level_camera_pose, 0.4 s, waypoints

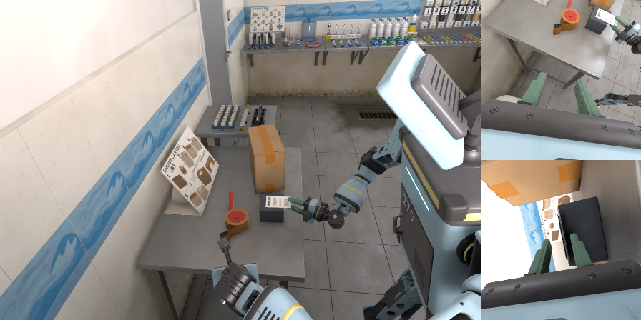R 163 965 1052, -85 -1 53, 0 100 1, 34. L -63 745 547, -6 72 69, 100 -1 9, 51. Base. Camera 1044, -4 56 83, 100 7 0
R541741513415499553500600501034 L484686387494572569600499509051 B500500500

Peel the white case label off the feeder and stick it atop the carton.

R541741513415499553499600500000
